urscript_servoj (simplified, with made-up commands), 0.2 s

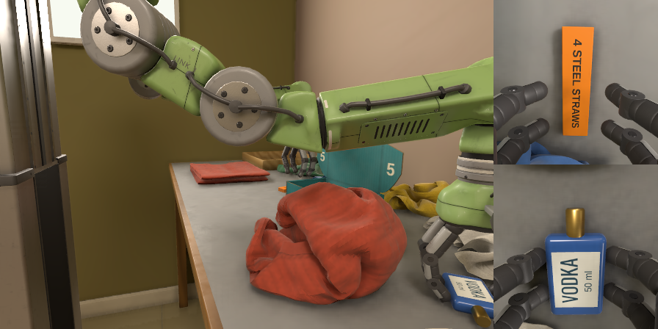R joints 25 17 29 53 137 123 -27, 539 -412 16, 0 0 -100, -76 65 0, 48, tips 19 -32 147, 18 33 146, -18 32 147, -18 -32 147. L joints 2 18 46 34 42 -122 -37, 609 217 64, 0 0 -100, -23 97 0, 48, tips 18 32 147, 18 -32 147, -18 -32 147, -18 32 147. Torso joints 771. Base. Camera 148 -660 241, 30 94 -16, 95 -30 0
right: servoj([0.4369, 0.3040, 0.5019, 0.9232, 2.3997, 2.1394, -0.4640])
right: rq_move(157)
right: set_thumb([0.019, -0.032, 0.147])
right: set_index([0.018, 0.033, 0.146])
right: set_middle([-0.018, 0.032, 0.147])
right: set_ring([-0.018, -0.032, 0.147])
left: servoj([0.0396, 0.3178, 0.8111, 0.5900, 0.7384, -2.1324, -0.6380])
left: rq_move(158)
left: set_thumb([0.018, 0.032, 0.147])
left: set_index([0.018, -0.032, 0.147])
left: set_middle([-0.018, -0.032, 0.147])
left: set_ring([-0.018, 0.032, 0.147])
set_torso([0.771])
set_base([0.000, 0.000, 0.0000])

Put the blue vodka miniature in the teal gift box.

right: rq_move(194)
right: set_thumb([0.019, -0.017, 0.143])
right: set_index([0.018, 0.011, 0.141])
right: set_middle([-0.018, 0.010, 0.141])
right: set_ring([-0.018, -0.011, 0.141])
left: rq_move(157)
left: set_ring([-0.018, 0.033, 0.147])
